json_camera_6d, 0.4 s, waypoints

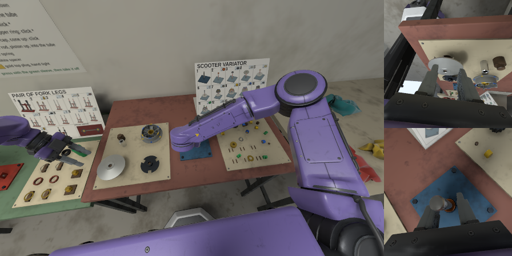R 13 51 652, 22 7 97, 93 30 -23, 36. L -441 122 536, 57 55 61, 12 -79 60, 40. Base. Head -9 53. Camera 605, 0 -61 -80
{"right": {"position": [0.013, 0.051, 0.652], "rotation": [0.305, -0.952, 0.000, 0.927, 0.297, -0.228], "gripper": 0.036}, "left": {"position": [-0.441, 0.122, 0.536], "rotation": [-0.812, 0.270, 0.518, 0.121, -0.789, 0.602], "gripper": 0.040}, "base": [0.000, 0.000, 0.000], "head": [-0.150, 0.919]}

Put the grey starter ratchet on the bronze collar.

{"right": {"position": [0.007, 0.033, 0.589], "rotation": [0.298, -0.954, 0.008, 0.931, 0.289, -0.224], "gripper": 0.060}, "left": {"position": [-0.441, 0.122, 0.536], "rotation": [-0.812, 0.269, 0.518, 0.121, -0.790, 0.602], "gripper": 0.040}, "base": [0.000, 0.000, 0.000], "head": [-0.150, 0.919]}
